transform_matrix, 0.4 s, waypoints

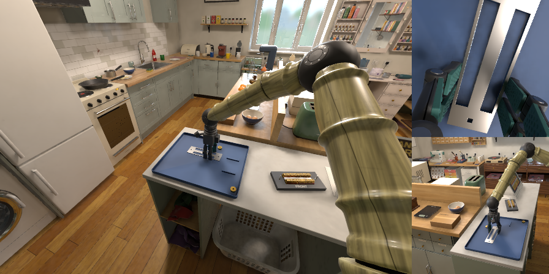R 822 -28 901, 0 0 -100, 93 -37 0, 60. Base. Camera 138 -1 1508, 81 0 -59, -1 -100 0
matrix: 0.372 0.928 -0.004 0.822 0.928 -0.372 0.000 -0.028 -0.002 -0.004 -1.000 0.901; gripper: 0.060
base: 0.000 0.000 0.000

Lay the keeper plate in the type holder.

matrix: 0.371 0.928 -0.005 0.821 0.928 -0.371 0.001 -0.027 -0.002 -0.005 -1.000 0.914; gripper: 0.049
